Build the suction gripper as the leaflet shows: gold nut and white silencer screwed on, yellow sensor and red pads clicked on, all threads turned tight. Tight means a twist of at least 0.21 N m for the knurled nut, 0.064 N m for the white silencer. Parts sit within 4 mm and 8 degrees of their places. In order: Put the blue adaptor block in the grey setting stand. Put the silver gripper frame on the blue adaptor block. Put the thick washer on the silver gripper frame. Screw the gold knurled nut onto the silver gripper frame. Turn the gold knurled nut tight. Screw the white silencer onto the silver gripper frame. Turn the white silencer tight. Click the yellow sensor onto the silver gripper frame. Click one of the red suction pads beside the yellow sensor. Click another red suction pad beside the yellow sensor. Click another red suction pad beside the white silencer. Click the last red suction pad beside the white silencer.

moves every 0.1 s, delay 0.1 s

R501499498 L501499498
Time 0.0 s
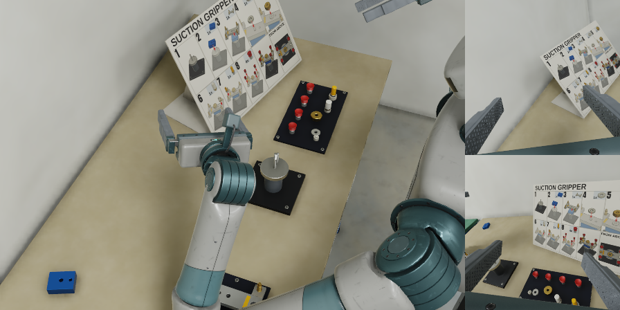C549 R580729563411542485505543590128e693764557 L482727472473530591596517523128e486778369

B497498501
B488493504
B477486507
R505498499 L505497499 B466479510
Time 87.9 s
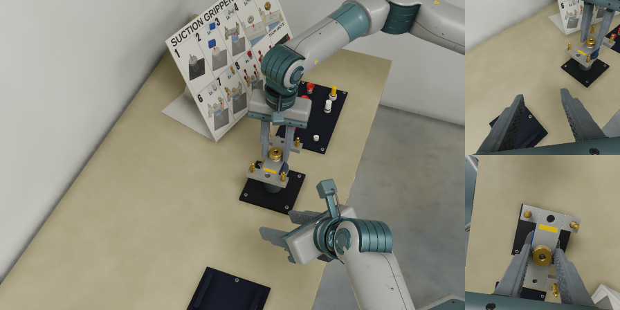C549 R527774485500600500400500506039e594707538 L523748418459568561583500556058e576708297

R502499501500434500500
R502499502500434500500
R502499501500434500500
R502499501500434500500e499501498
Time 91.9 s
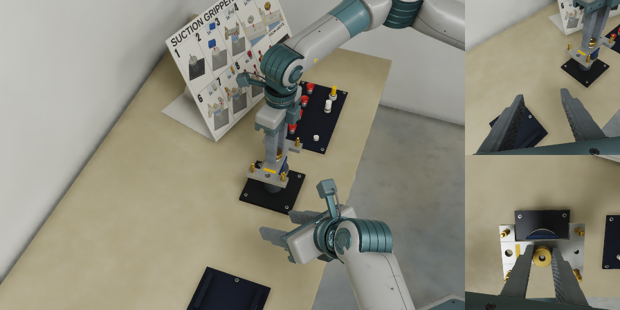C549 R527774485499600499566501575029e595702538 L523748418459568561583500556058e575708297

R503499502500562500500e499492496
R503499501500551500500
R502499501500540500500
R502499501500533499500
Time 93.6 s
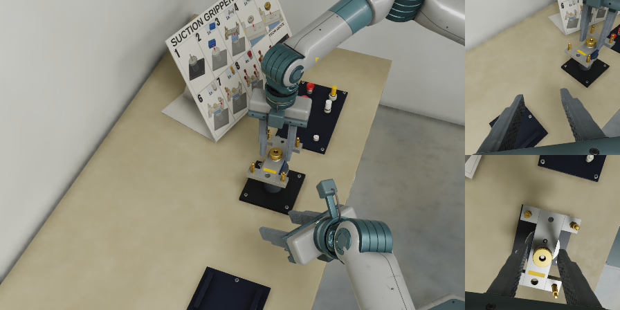C549 R527774485500600500597500475048e596697537 L523748418459568561583500556058e576709297

R502494501
R502489501
R502481502500499500500
R504476505500496500484
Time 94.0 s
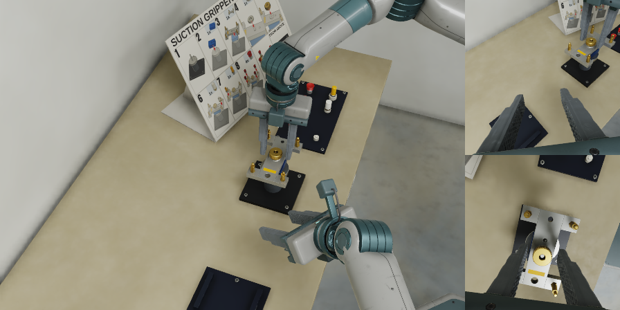C549 R527772486500600500597500474048e596696537 L523748418459568561583500556058e576709297

R508476511500490500500
R513481519500483500500
R518488528500474500500
R522494534500468500500
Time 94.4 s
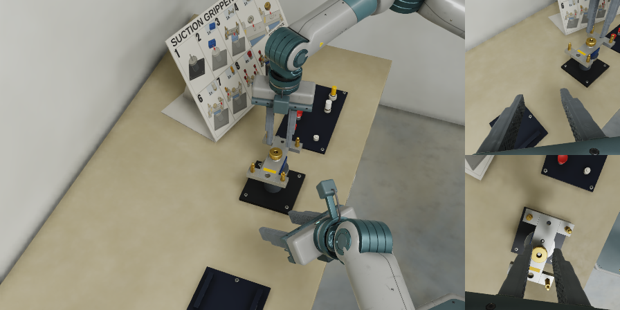C549 R530764490500600500599500489032e600692543 L523748418459568561583500556058e575709297

R524498538500464500500
R525500539500463500500
R524500539500462500500
R524501538500462499500
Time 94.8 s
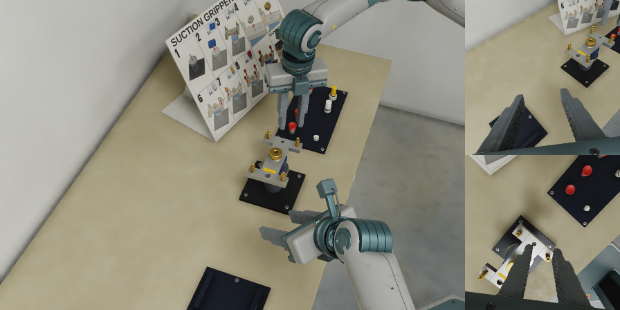C549 R538764503499600500594501533032e609694556 L523748419459568561583500556058e576709297

R524503538500462499500
R524507538500463500500e524510528
R524512537500462500500e525511527
R524516536500462500500
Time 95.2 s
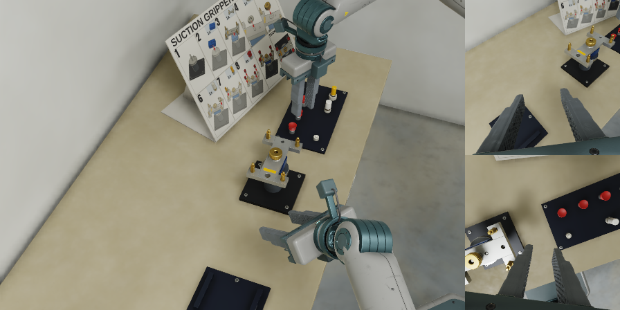C549 R546765517499600500569501572032e619697567 L523748418459568561583500556058e576709296

R523519536500461500500
R522520536500461500500
R522520535500461500500
R523520535500462500500
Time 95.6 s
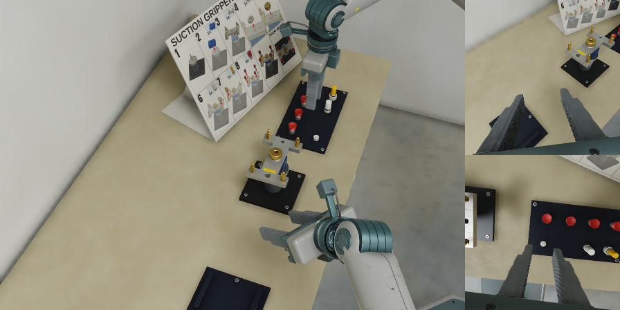C549 R554772530499600500527500596032e628704576 L523748419459568561583500556058e576709296

R523519535500462500500
R523520535500462500500e525513517
R522520535500462500500
R520522533500464500500
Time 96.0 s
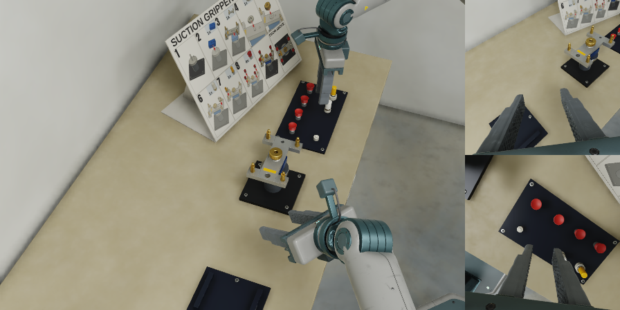C549 R561780542499600500480500598032e639709583 L523748419459568561583500556058e576709296

R518527528500470500500
R514531521500477500500
R509533512501486500500
R504531506501493500500
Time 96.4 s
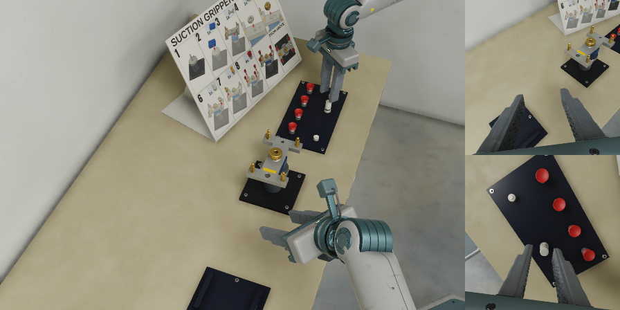C549 R567790552499600499447500585032e646715587 L523748419459568561583500556058e576709297

R502523502
R501514500
R501506500500500500500
hold
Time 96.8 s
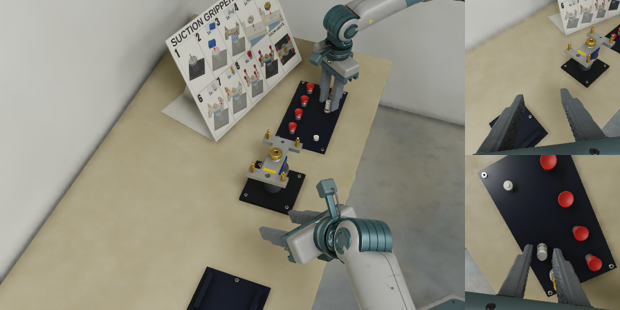C549 R567798553500600500444500583032e645718587 L523748419459568561583500556058e576709297

hold
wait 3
R500499499
hold
hold
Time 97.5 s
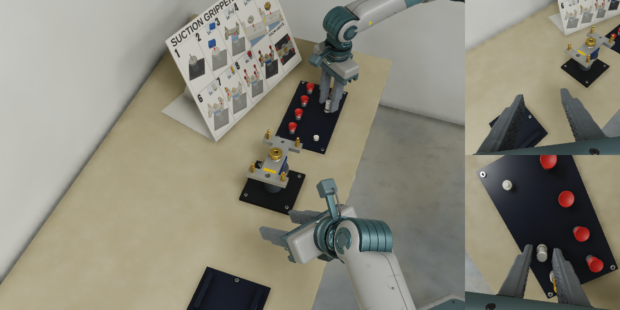C549 R567798553500600500444500583032e645718587 L523748419459568561583500556058e576709297

hold
R501499499
R502499499500500500468
hold
hold
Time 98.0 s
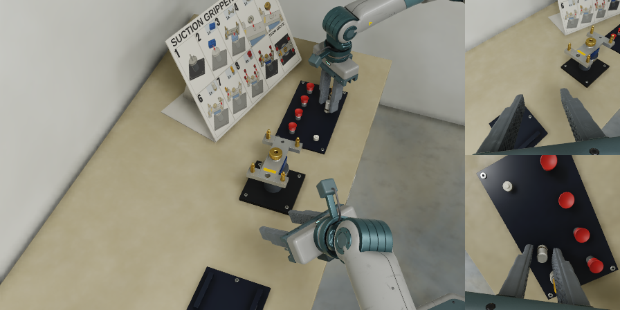C549 R567798552500600500444500583015e645718587 L523748419459568561583500556058e576709297

hold
R501498500
R501494500
R501487500
R500476498500499500500
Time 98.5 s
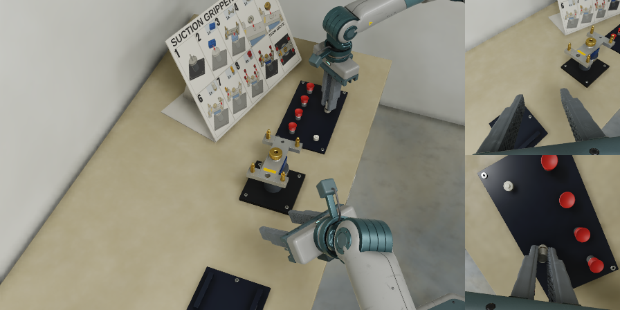C549 R567797552500600500444500583015e645717587 L523748419459568561583500556058e576709297

R498466496500496500500e497484498
R494461489500490500500e490479494
R489461482500482500500
R483464472500474500500
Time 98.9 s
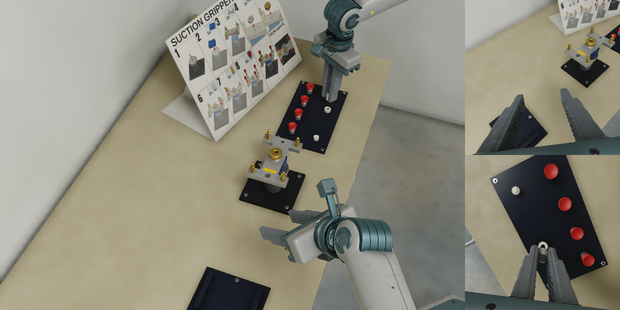C549 R566786550499600500437500578015e643711585 L523748419459568561583500556058e576709297

R478467466500467500500
R476470461500463500500
R476471461500461500500
R476471460500461500500
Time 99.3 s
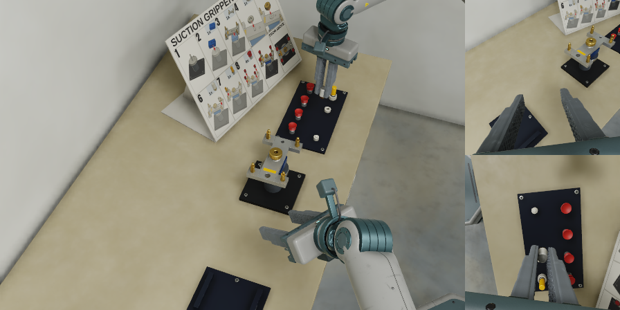C549 R558774538500600500411500546015e632706578 L523748419459568561583500556058e576709297

R475471460500462500500
R475473460500462501500e465485470
R475476460500462501500
R475482459500462501500
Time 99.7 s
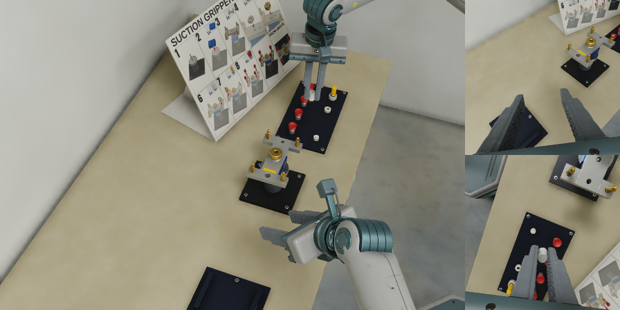C549 R549764524500600500400500500015e619701568 L523748419459568561583500556058e576709297

R474488459500463500500
R473494458500464500500
R474498459500465501500
R478505464500469501500
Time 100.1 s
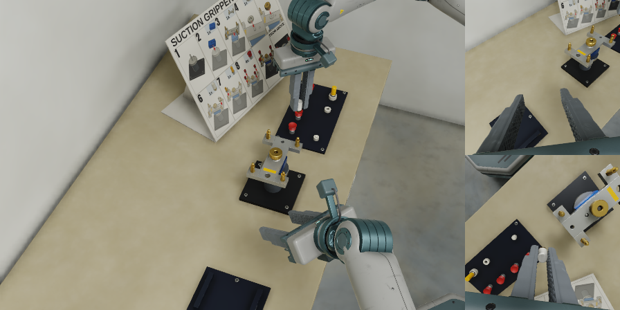C549 R539760508500600500411500455015e607700556 L523748418459568561583500556058e576709297

R482511471500475501500
R489519482499484501500
R494523490499491501500
R499521497
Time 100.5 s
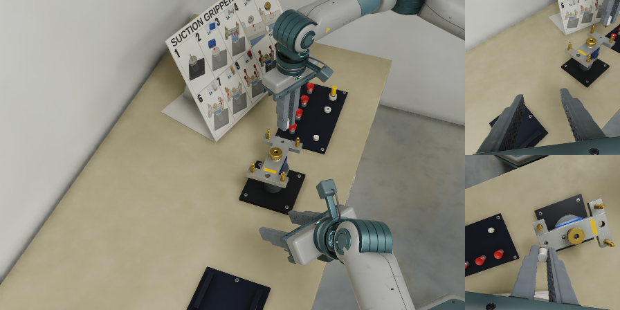C549 R532765499499600500427500432015e602704549 L523748418459568561583500556058e576709297

R501515499
R501507500
hold
hold
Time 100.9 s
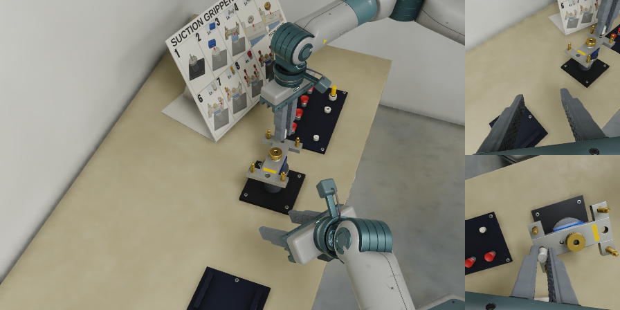C549 R532771498499600500428499430015e601706549 L523748419459568561583500556058e576709297

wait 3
R502499501
hold
hold
R502500501
R502500502
R502501502
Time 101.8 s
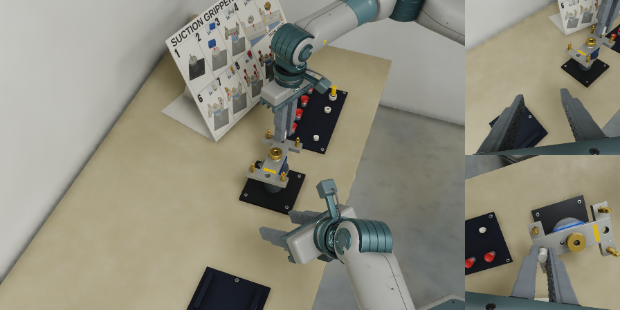C549 R532771498499600500428499430015e601707550 L523748418459568561583500556058e576709297

R502503502
R502504501
R502505501
R501505501
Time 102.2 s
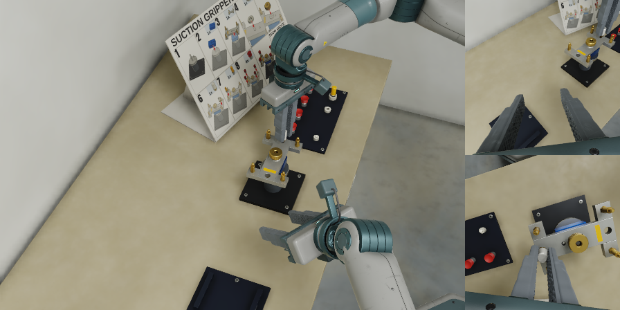C549 R532772498499600500428499430015e602707550 L523748418459568561583500556058e576709297

R501505501
R501504501
hold
hold
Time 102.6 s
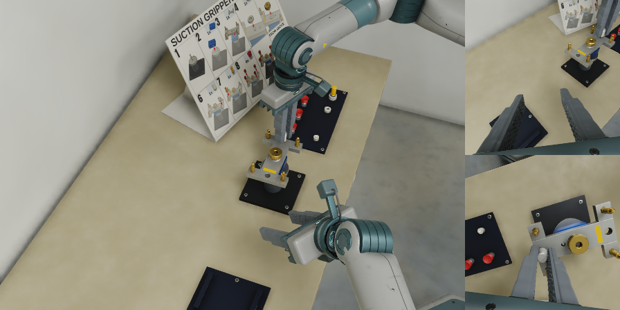C549 R532773498499600500428499430015e601708550 L523748418459568561583500556058e575709297

hold
R502504502500521500500
R502504502500542500500
R502504502500557500500e499496498
R502504502500561500500
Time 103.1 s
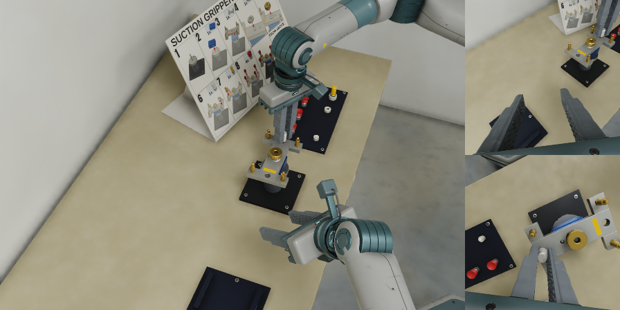C549 R532773498499600500411499455015e601707550 L523748418459568561583500556058e575709297

R502504502500562500500
R502504502500562500500
R503504502500562500500
R503504502500562500500
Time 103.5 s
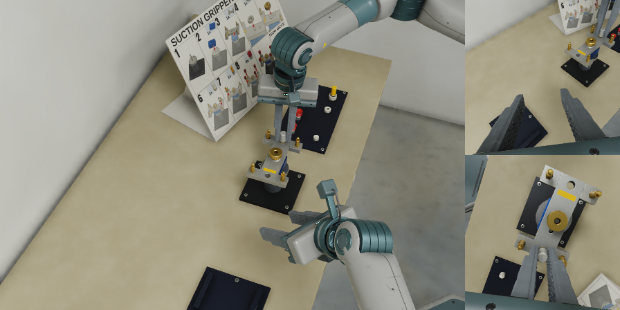C549 R532773498499600500404499529015e602705550 L523748418459568561583500556058e575709297

R503504502500562500500
R503504501500562500500
R503504501499563500500e499496498
R503504501499563500500
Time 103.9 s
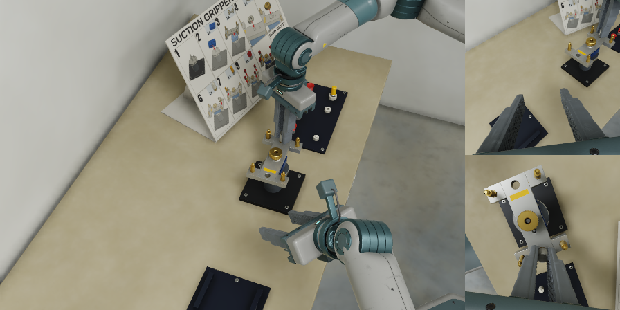C549 R532773498499600500452499587015e602704549 L523748418459568561583500556058e575709297

R503504501500562500500
R503504501500562500500
R503504501500562500500
R503504501500562500500
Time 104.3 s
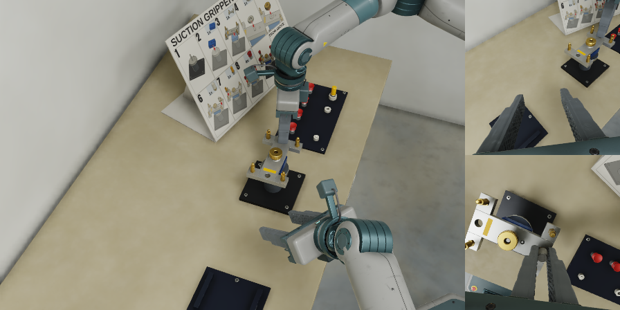C549 R532773498499600500526500596015e602701549 L523748418459568561583500556058e575709297

R503504501500562500500
R503504501500562500500
R502504500500562500500
R502504500500562500500e499494496
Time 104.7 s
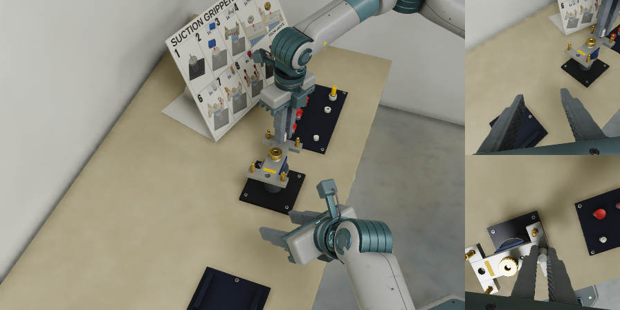C549 R532773498499600500586501551015e602699548 L523748418459568561583500556058e575709297

R502504500499562500500e499493496
R502504500499559500500
R502504501500541500500
hold
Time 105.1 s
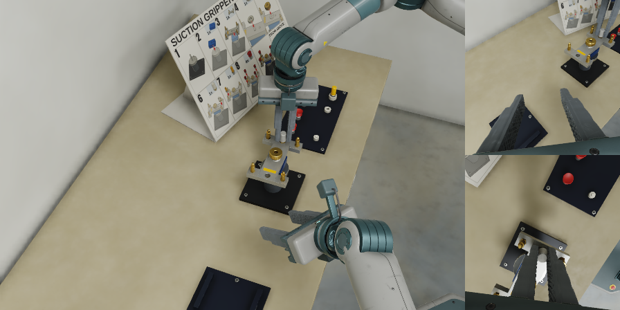C549 R532773498499600500598501480015e602696547 L523748418459568561583500556058e575709297

hold
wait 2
R501499501
hold
hold
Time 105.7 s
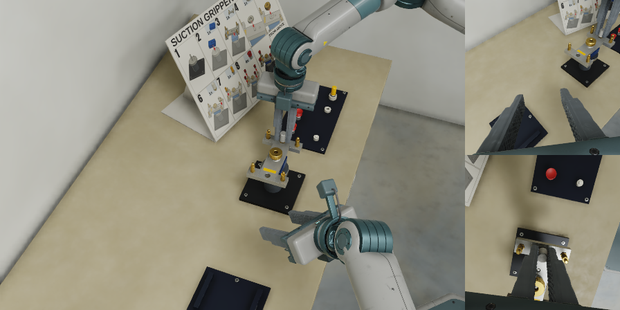C549 R532773498499600500596501471015e602696547 L523748418459568561583500556058e575709297

hold
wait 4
R502499501500500500510
hold
hold
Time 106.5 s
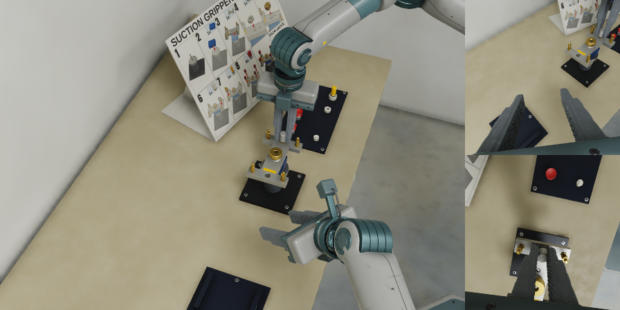C549 R532773498500600500596501471025e602695547 L523748418459568561583500556058e576709297

R501499500
R501500500500495500500
R502502500500477500500
R502504500500457500500
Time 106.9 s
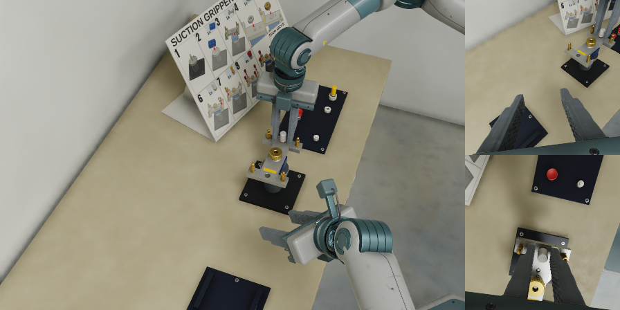C549 R532773498500600500598500480025e602696547 L523748418459568561583500556058e576709297

R502503500500444500500
R502501500500440500500
R502499501500439500500
R502499501500438500500
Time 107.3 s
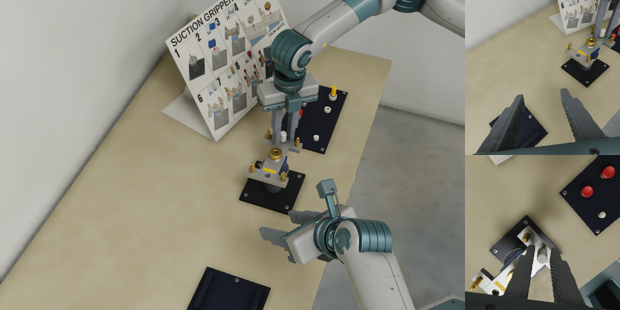C549 R532774498500600500587500549025e602700548 L523748418459568561583500556058e576709297

R502499501500438500500
R502499501500438500500
R501500500500438500500
R502500501500438500500e499506500
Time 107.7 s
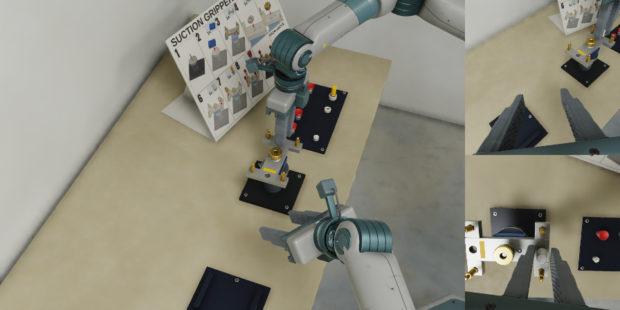C549 R532774498500600500528500596025e602703549 L523748418459568561583500556058e576709297

R501499501500439500500
R501499501500439500500
R501499501500438500500
R501499501500438500500
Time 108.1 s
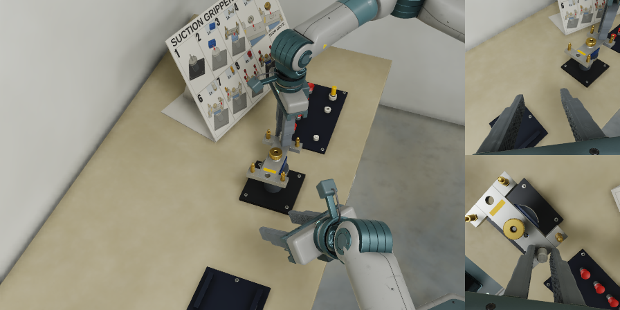C549 R532774499499600501453499588025e602704549 L523748418459568561583500556058e576709297

R502499501500438500500
R502500501500439500500
R501500500500439500500
R501499500500438500500e498503498
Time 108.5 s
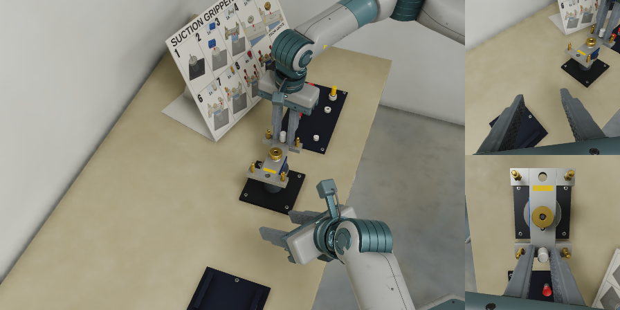C549 R532775499499600500405499531025e602707550 L523748418459568561583500556058e576709297

R501499500500438500500
R501499501500438500500
R501499501500438500500
R501499501500438500500
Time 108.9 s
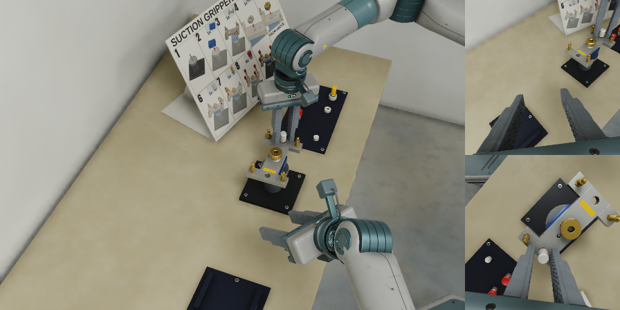C549 R532774499499600500410499456025e602708550 L523748418459568561583500556058e576709297

R501499500500439500500
R501499500501439500500
R501499500501438500500
R502499500500443500500
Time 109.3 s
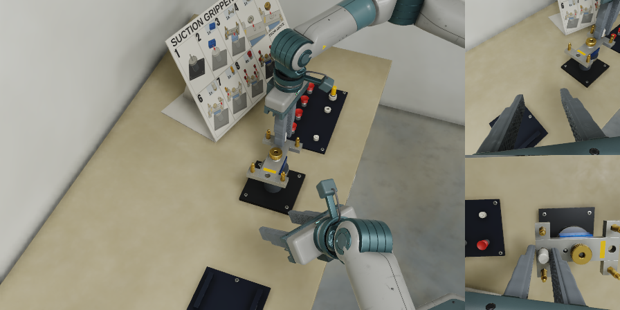C549 R532774499499600500467500406025e601710550 L523748418459568561583500556058e576709297

R502499500500462500500
R502500501500482500500
hold
hold
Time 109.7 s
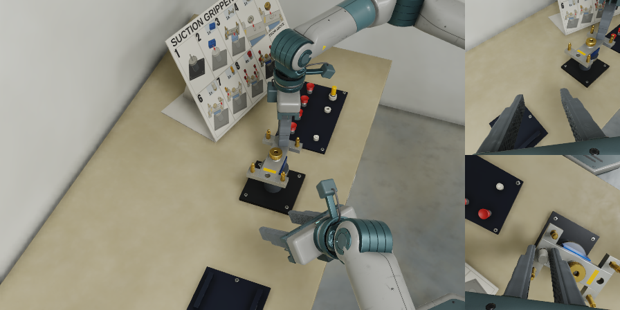C549 R532774498499600500500500400025e601710550 L523748418459568561583500556058e576709297

hold
R501499500500500500475
hold
hold
